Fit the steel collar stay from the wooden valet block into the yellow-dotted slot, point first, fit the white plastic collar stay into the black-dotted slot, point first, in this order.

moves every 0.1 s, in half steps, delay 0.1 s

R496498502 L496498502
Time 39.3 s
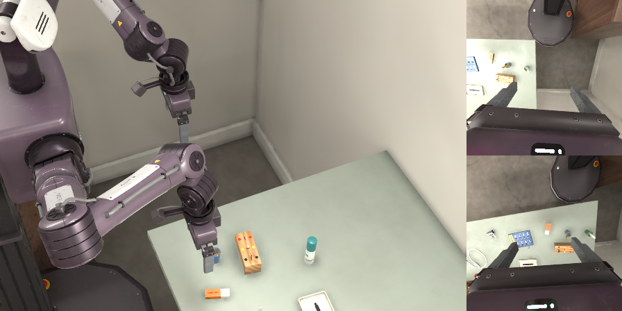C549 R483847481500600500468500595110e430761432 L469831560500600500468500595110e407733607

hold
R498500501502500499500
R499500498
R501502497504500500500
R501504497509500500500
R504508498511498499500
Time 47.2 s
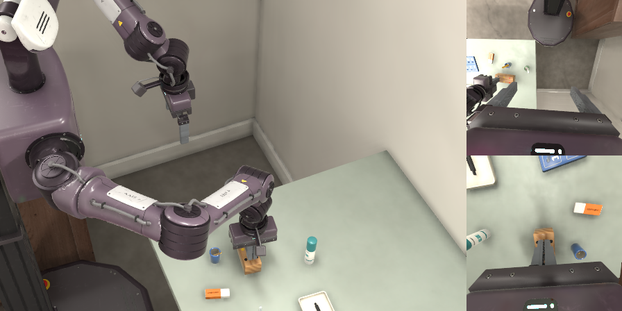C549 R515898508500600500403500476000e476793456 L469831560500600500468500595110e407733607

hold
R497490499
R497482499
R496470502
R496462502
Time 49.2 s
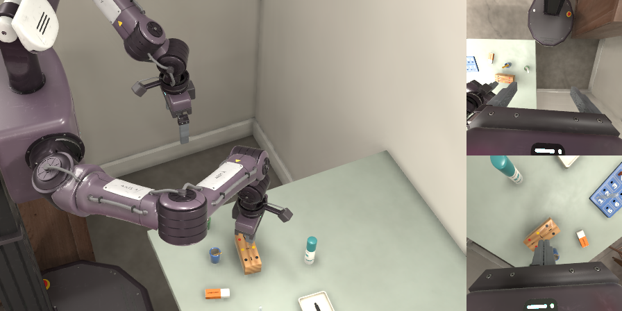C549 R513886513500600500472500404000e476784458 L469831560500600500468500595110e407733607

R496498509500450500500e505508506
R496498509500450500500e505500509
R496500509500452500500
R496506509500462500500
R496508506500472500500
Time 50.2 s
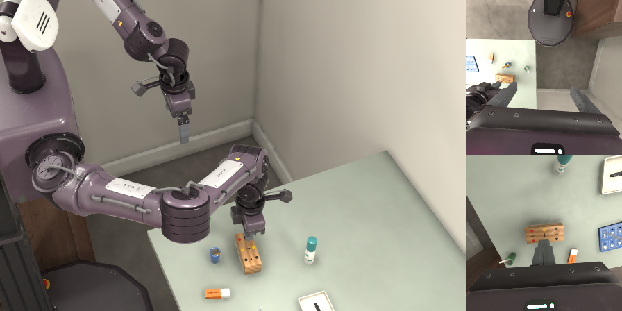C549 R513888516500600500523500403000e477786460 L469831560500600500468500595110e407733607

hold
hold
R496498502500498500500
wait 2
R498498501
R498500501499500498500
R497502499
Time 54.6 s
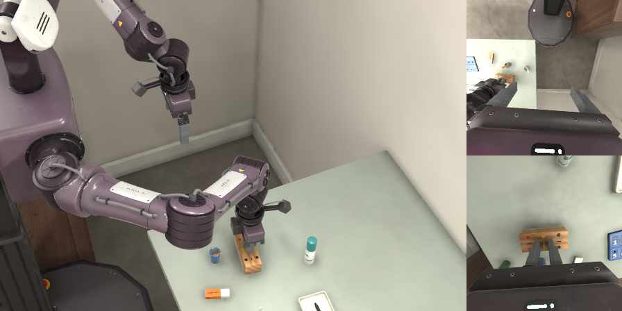C549 R513899516500600499524499403016e479793461 L469831560500600500468500595110e407733607

hold
hold
R498490501 L489502514500498500500
R498480501 L481504530500494500500
R496470502 L473504545499490498500
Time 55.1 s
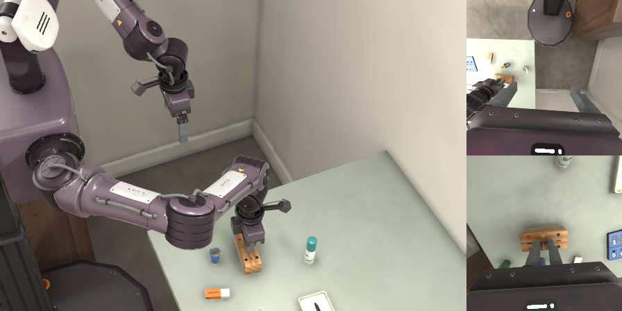C549 R513897515500600499524499403016e478792461 L467831563500600500466500594110e405733610

R495462503 L465506556499488498500e481502547
R494460505497502499500 L460508563500486500500e488510564
R490464512496508500507 L460510567500484500500e490518574
R471476531489524501500 L462510566500484500500e490526577
R452488551485540501514 L462508566501486502500e485530573
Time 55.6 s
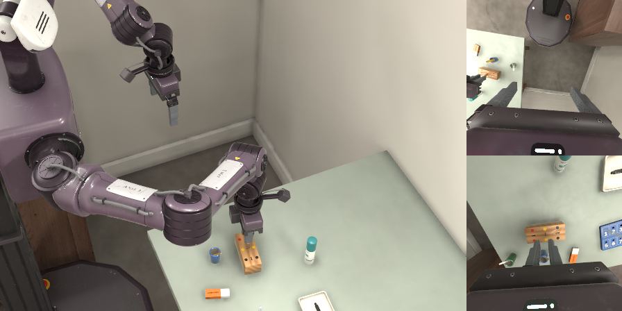C549 R510888519500600495515495401016e479788463 L458834580500600500453501588110e400736629

R443494565481548503500e527492589 L464508563501488502500e481526561
R439496566479550504508e523480607 L467508555500488500500e485526555
R439498566479550502500e517478613 L473504540502490499500e488522542
R438500563479550502506e506482614 L480502528502494499500e494520528
R441508557481548503500e500494603 L488502513
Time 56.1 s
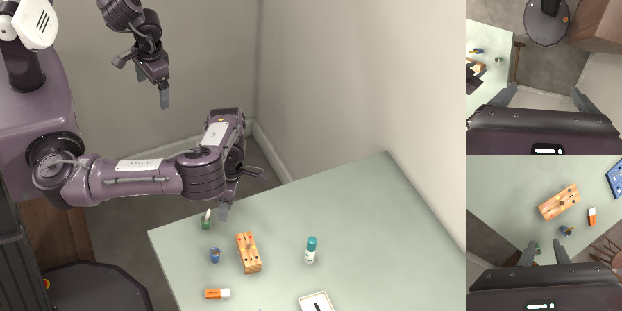C549 R494887537491597478470477407043e484784490 L451836594500600500445500584110e395743643

R447516547483542502500e497504587
R463524525489526501500e498510553
R484526504
R495516494500502500500
hold
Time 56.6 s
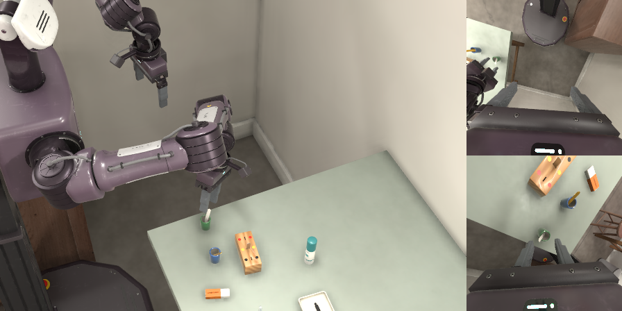C549 R487893544485595473452469418043e484786502 L451836594500600500445500583110e395743644

L497498499
hold
hold
hold
hold
hold
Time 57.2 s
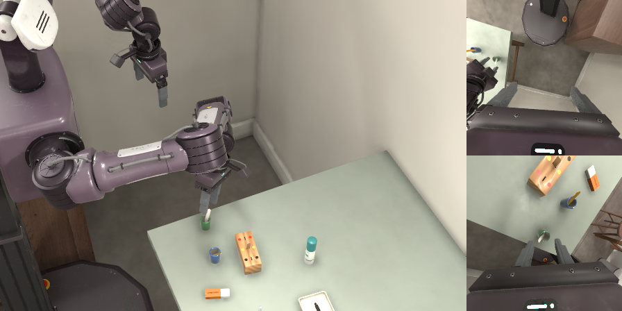C549 R487893544485595473452469418043e484786502 L451836594500600500445500583110e395743644

R497500499
L496498497
R496500497
R498500496
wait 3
R496504497
R496512496
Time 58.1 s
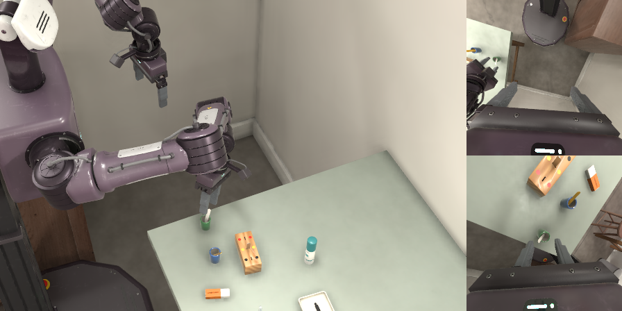C549 R487893543485595473452469418043e484786501 L451836594500600500445500583110e395743644

R494520492
R495524489
R495522491
R495516494
R496508496
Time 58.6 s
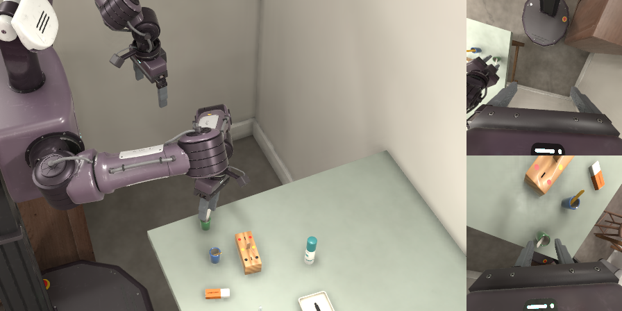C549 R486899542485595473452469418043e485790501 L451836594500600500445500583110e395743644

hold
hold
R499498498502500499460
R499498498502500499460
R497498499500500500460
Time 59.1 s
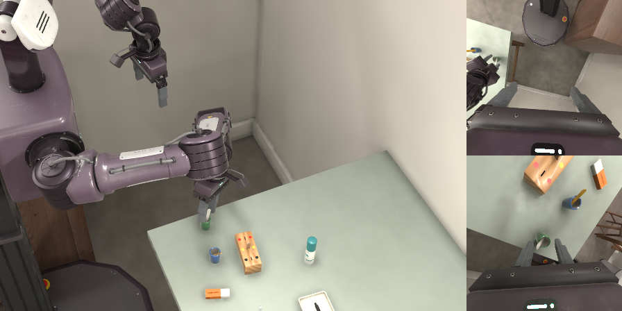C549 R486900541485595473452470418043e485790500 L451836594500600500445500583110e395743644

hold
R498500501
R500500500500500500467
hold
hold
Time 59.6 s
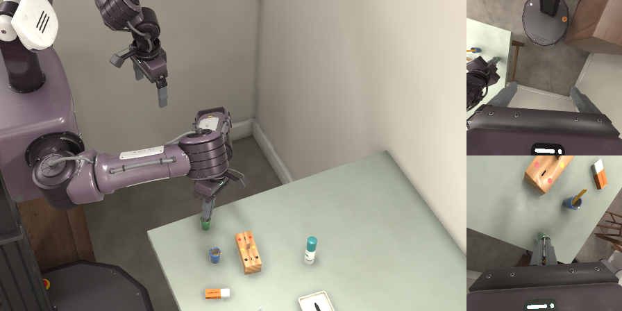C549 R486899541485595473452469418000e485790501 L451836594500600500445500583110e395743644

hold
hold
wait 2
R498490501
R500478504
R504464507
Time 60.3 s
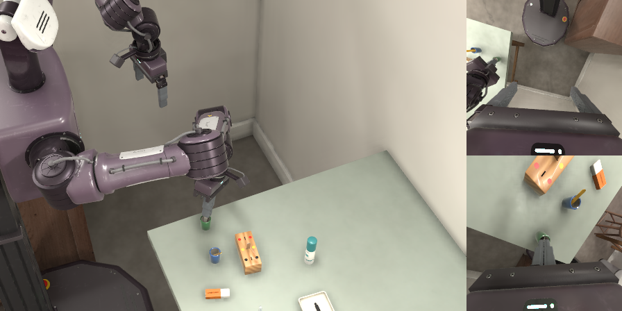C549 R486897542485595473452469418000e485789501 L451836594500600500445500583110e395743644

R505454511
R503458510
R502466504500502500500e495476503
R504456498502504499500e489458501
R512444492504508498500e487450487
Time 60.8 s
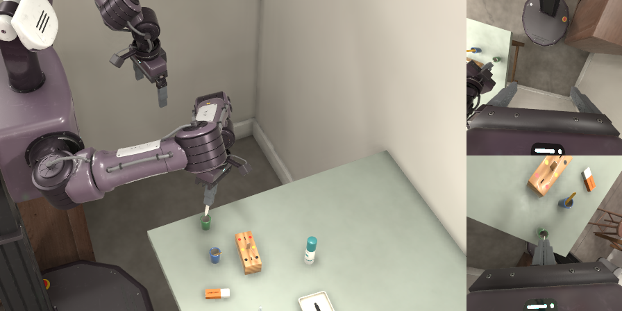C549 R488886544485595474451470418000e483780500 L451836594500600500445500583110e395743644

R529458465505524493500
R546484436510540488500
R555498423511546486500
R557498422512546485500
R556498425512546485500
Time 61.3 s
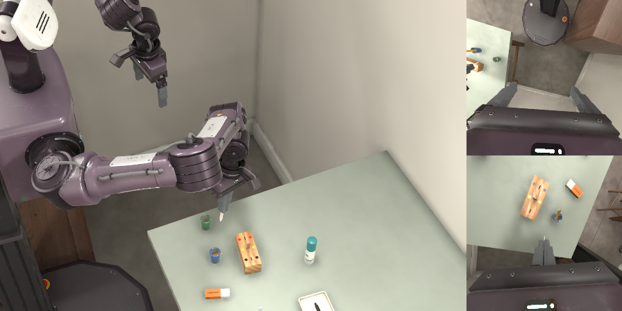C549 R500881528489599487423483438000e481777477 L451836594500600500445500584110e395743644

R553498424511546486500
R554498426511546486500
R553500431511544486500
R537516450507532487500
R520532472504518494500
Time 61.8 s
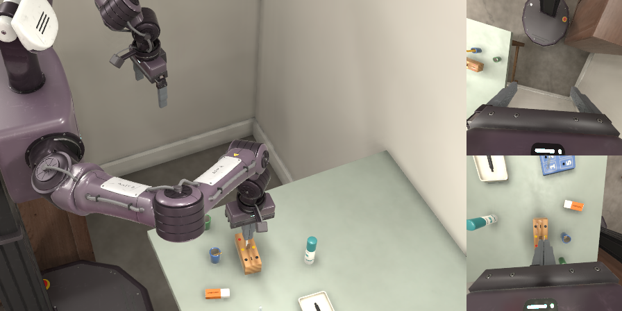C549 R514882509499600500404499473000e473783455 L451836594500600500445500583110e395743644

R506532490501506497500e505526497
R502524499e506526499
R496512502
hold
R496498502
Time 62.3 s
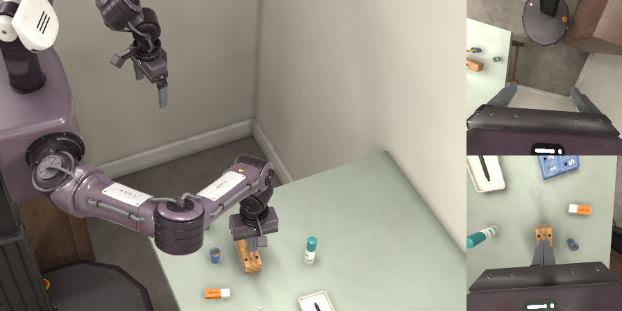C549 R515888508500600500403500475000e474787454 L451836594500600500445500583110e395743644

hold
hold
hold
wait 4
R498500501501502497500
R500502500
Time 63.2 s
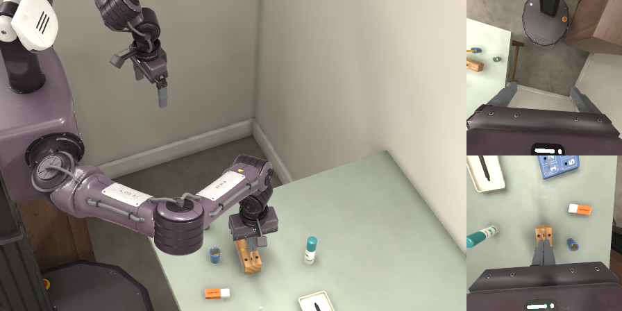C549 R515888508500600500403500475000e474787454 L451836594500600500445500583110e395743644

R498504501502502499500
R498506501
hold
R497500499
hold
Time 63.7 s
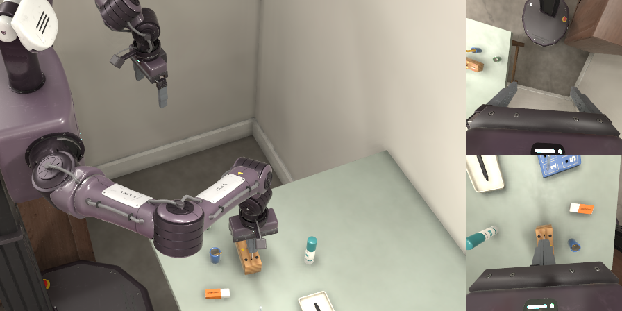C549 R515890508501600501403501477000e474788453 L451836594500600500445500583110e395743644

R498500501
hold
R496502502
R496504500
R496508500
R498510501
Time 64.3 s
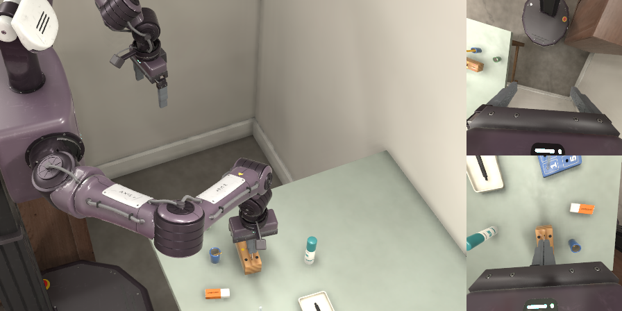C549 R515891508501600501403501477000e474789454 L451836594500600500445500583110e395743644

R498510501
R498508501e504514504
R498508501e504518503
R497510499e504514504
R497508499e504510504
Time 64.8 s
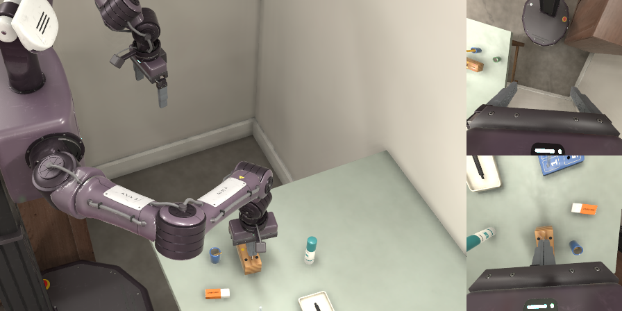C549 R515894508501600501403501477000e474792454 L451836594500600500445500583110e395743644

R498508501
R498510501
R496510502
R496510502
R497508499
